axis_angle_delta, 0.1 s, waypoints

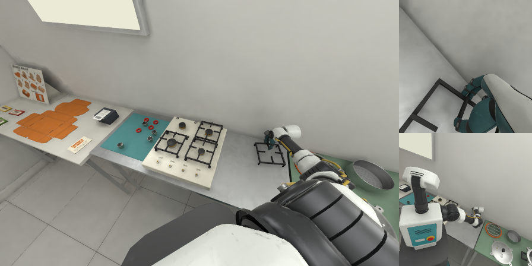R 330 -673 41, -14 8 -99, 85 -51 -16, 43, tips 15 18 124, 23 76 125, 6 76 125, -10 40 64, -21 39 58. Base. Head -26 49. Camera 60 -41 760, 59 -28 -75, -44 -90 0

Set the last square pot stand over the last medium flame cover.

position: 0.1 0.2 0.6; rotation: 0.36 -0.28 -0.89 0.4; gripper: 2.8; thumb: 0.2 2.9 -0.8; index: -0.1 -1.5 -0.3; middle: 0.0 -1.5 -0.4; ring: 0.0 0.0 -0.3; little: 0.1 0.1 -0.3
base: -0.1 0.0 0.0
head: 0.4 0.0
